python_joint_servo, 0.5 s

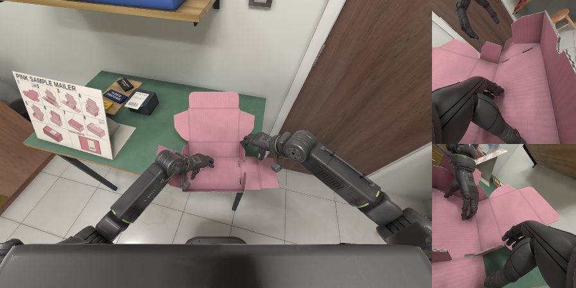R joints 16 47 -37 117 47 -51 -2, 455 -139 890, 13 10 -99, 68 72 16, 65, tips 12 -3 105, 18 76 106, 3 74 105, -11 74 102, -23 81 89. L joints 6 23 -34 106 -145 60 159, 415 56 793, 3 -2 -100, -57 82 -3, 81, tips 13 10 103, 18 -88 105, 3 -91 105, -11 -90 102, -24 -88 86. Torso joints 780. Base. Head 0 56. Camera 121 -1 1438, 56 0 -83, 0 -100 0
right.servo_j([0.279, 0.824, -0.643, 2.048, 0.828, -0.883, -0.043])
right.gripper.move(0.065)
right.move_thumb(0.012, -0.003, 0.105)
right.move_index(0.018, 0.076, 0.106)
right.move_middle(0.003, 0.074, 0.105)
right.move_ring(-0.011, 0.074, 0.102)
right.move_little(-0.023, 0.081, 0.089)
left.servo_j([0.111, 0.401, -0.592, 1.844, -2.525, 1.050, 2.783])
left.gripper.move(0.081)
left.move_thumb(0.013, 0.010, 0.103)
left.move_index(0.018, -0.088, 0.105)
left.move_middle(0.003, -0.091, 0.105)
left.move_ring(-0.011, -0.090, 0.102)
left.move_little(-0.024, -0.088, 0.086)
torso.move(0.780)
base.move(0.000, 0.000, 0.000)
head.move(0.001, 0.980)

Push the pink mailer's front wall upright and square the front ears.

right.servo_j([0.374, 0.848, -0.789, 2.008, 0.906, -0.782, -0.457])
right.gripper.move(0.044)
right.move_thumb(0.012, 0.007, 0.105)
right.move_index(0.018, 0.065, 0.105)
right.move_middle(0.003, 0.066, 0.105)
right.move_ring(-0.011, 0.066, 0.102)
right.move_little(-0.023, 0.067, 0.092)
left.servo_j([0.116, 0.397, -0.600, 1.817, -2.525, 1.056, 2.777])
left.gripper.move(0.073)
left.move_thumb(0.014, 0.000, 0.106)
left.move_index(0.018, -0.090, 0.105)
left.move_middle(0.004, -0.073, 0.107)
